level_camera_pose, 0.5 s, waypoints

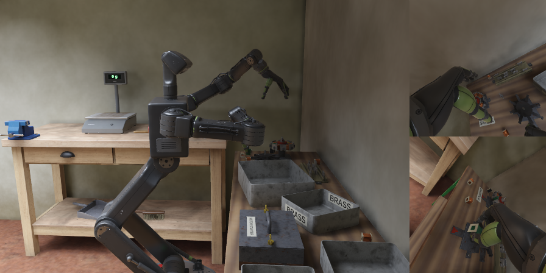R 205 449 1753, 23 97 -7, 29 0 96, 8, tips 16 31 124, 16 64 125, 6 45 63, -10 43 56, -22 42 51. L 348 192 1806, 0 100 0, -100 0 -3, 96, tips 15 12 123, 21 -106 124, 4 -106 125, -13 -107 122, -28 -104 102. Base. Camera 562, 0 21 98, 100 2 0
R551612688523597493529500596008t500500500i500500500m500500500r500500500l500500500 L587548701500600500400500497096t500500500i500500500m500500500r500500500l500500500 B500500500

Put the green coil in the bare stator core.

R549620690523597494526500597000t503521493i503479492r500499500
